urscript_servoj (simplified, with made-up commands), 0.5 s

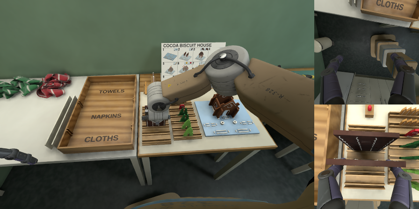R joints 84 0 -123 76 -56 -26 -90, 487 -120 88, 46 -9 -88, -19 -98 0, 98, tips 0 -59 147, 0 56 148. L joints 139 51 -129 133 -72 22 -104, 293 330 313, 0 0 -100, 0 -100 0, 121, tips 0 69 146, 0 -69 147. Torso joints 660. Base. Camera 92 -18 674, 63 -17 -76, -26 -97 0
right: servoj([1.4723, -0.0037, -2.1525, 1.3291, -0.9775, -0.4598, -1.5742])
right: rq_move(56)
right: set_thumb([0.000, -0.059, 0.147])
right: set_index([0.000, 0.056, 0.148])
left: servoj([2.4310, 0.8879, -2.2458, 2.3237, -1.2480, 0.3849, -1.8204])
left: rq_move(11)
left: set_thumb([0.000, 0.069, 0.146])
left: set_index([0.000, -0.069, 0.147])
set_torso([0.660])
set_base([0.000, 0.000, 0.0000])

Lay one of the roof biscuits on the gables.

right: servoj([1.6413, 0.2613, -2.0021, 1.8359, -1.2177, -0.5954, -1.0418])
right: rq_move(86)
right: set_thumb([0.000, -0.043, 0.148])
right: set_index([0.000, 0.031, 0.147])
left: servoj([2.4313, 0.8872, -2.2452, 2.3248, -1.2477, 0.3849, -1.8187])
left: rq_move(12)
left: set_index([0.000, -0.068, 0.146])
set_base([0.000, 0.000, -0.0001])
